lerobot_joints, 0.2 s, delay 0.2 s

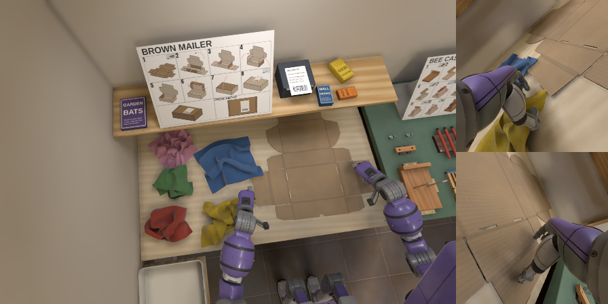R joints 48 21 -15 102 14 -75 -11, 570 -211 22, 13 -28 -95, 91 41 0, 62, tips 15 -6 125, 15 99 125, 6 44 74, -10 40 66. L joints 39 51 -16 105 46 -61 10, 511 304 19, 0 0 -100, -97 23 0, 27, tips 16 -18 106, 16 -76 107, 6 -43 74, -10 -40 66. Torso joints 389. Base. Camera 351 402 1216, 32 -3 -95, -13 -99 -1
{"right_j1.pos": 48.0, "right_j2.pos": 20.7, "right_j3.pos": -15.4, "right_j4.pos": 102.3, "right_j5.pos": 14.5, "right_j6.pos": -74.8, "right_j7.pos": -11.1, "right_grip.pos": 65, "right_thumb_x.pos": 14.6, "right_thumb_y.pos": -5.7, "right_thumb_z.pos": 124.5, "right_index_x.pos": 14.6, "right_index_y.pos": 99.3, "right_index_z.pos": 125.1, "right_middle_x.pos": 6.3, "right_middle_y.pos": 43.8, "right_middle_z.pos": 74.3, "right_ring_x.pos": -9.9, "right_ring_y.pos": 39.9, "right_ring_z.pos": 66.4, "left_j1.pos": 39.4, "left_j2.pos": 50.5, "left_j3.pos": -15.6, "left_j4.pos": 105.3, "left_j5.pos": 45.9, "left_j6.pos": -60.7, "left_j7.pos": 9.9, "left_grip.pos": 28, "left_thumb_x.pos": 15.8, "left_thumb_y.pos": -17.7, "left_thumb_z.pos": 106.3, "left_index_x.pos": 16.2, "left_index_y.pos": -76.5, "left_index_z.pos": 107.5, "left_middle_x.pos": 6.3, "left_middle_y.pos": -43.4, "left_middle_z.pos": 74.4, "left_ring_x.pos": -10.0, "left_ring_y.pos": -40.0, "left_ring_z.pos": 65.7, "t1.pos": 389.1, "forward.pos": 0.0, "left.pos": 0.0, "turn_left.pos": 0.0}

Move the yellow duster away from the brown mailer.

{"right_j1.pos": 47.2, "right_j2.pos": 20.6, "right_j3.pos": -15.6, "right_j4.pos": 100.8, "right_j5.pos": 13.9, "right_j6.pos": -72.3, "right_j7.pos": -11.2, "right_grip.pos": 65, "right_thumb_x.pos": 14.4, "right_thumb_y.pos": -5.5, "right_thumb_z.pos": 123.9, "right_index_x.pos": 14.6, "right_index_y.pos": 99.3, "right_index_z.pos": 125.1, "right_middle_x.pos": 6.3, "right_middle_y.pos": 43.8, "right_middle_z.pos": 74.5, "right_ring_x.pos": -10.0, "right_ring_y.pos": 39.9, "right_ring_z.pos": 66.5, "left_j1.pos": 38.7, "left_j2.pos": 48.7, "left_j3.pos": -16.7, "left_j4.pos": 102.5, "left_j5.pos": 43.8, "left_j6.pos": -58.2, "left_j7.pos": 9.3, "left_grip.pos": 28, "left_thumb_x.pos": 15.3, "left_thumb_y.pos": -17.2, "left_thumb_z.pos": 106.1, "left_index_x.pos": 16.2, "left_index_y.pos": -76.5, "left_index_z.pos": 107.4, "left_middle_x.pos": 6.4, "left_middle_y.pos": -43.5, "left_middle_z.pos": 73.7, "left_ring_x.pos": -10.0, "left_ring_y.pos": -40.0, "left_ring_z.pos": 65.8, "t1.pos": 389.1, "forward.pos": 0.1, "left.pos": 0.0, "turn_left.pos": 0.0}
